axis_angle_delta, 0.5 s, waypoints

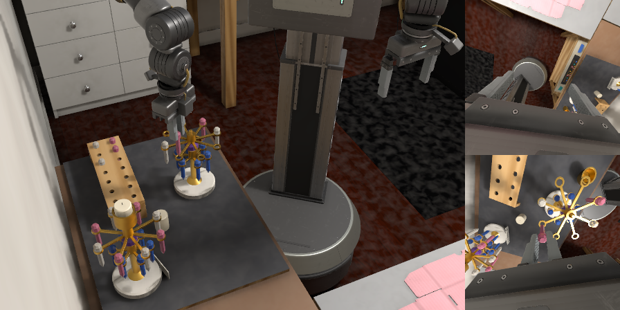R 514 -266 271, 0 0 -100, -95 31 0, 17. L 420 249 443, 0 0 -100, 67 -74 0, 110. Base. Camera 1465 125 1116, -72 -19 -67, -25 97 0

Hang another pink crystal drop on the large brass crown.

right position: 0.0 0.1 -4.7; rotation: 0.09 1.00 -0.01 0.1; gripper: 0.9
left position: 0.0 0.0 0.0
base: 0.0 0.0 0.0
